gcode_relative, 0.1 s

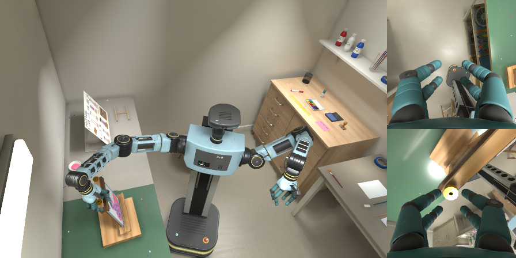R 461 -497 420, -10 31 -95, -94 27 19, 35, tips 19 -26 131, 19 26 131, -19 25 131, -19 -25 131. L 340 336 552, 31 0 -95, 26 -96 9, 36, tips 19 26 131, 19 -26 131, -19 -26 131, -19 26 131. Base. Camera 1033 -101 1589, -71 -2 -70, -15 98 12

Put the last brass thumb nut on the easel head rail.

T1 G91 G1 X0.9 Y-0.3 Z0.3 A-0.2 B0.6 C-1.3 S35.6
T2 G91 G1 X0.0 Y0.0 Z0.0 A0.0 B0.0 C0.0 S36.3
